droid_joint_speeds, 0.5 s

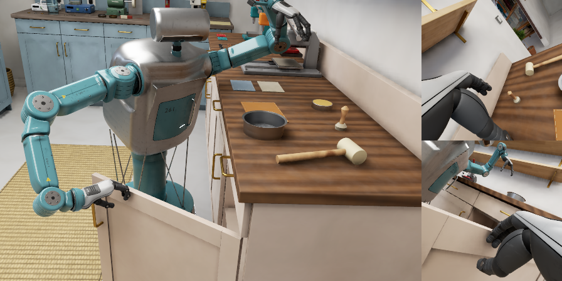R joints 90 88 -112 75 -5 86 64, 383 -429 284, -7 63 -78, 34 75 57, 34, tips 15 22 125, 21 71 125, 4 71 125. L joints 137 40 -50 103 74 -115 52, 540 220 745, 26 0 -97, -97 0 -26, 96, tips 15 12 123, 21 -106 124, 4 -106 125. Torso joints 81. Camera 1200 -938 965, -59 68 -44, 73 68 6

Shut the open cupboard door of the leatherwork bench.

[-0.13, -0.06, -0.01, 0.37, 0.15, -0.14, -0.14, 0.65, 0.000, 0.000, 0.000, 0.000, 0.000, 0.000, 0.000, 0.000, 0.000, 0.00, 0.00, 0.00, 0.00, 0.00, 0.00, 0.00, 0.00, 0.000, 0.000, 0.000, 0.000, 0.000, 0.000, 0.000, 0.000, 0.000, 0.000]
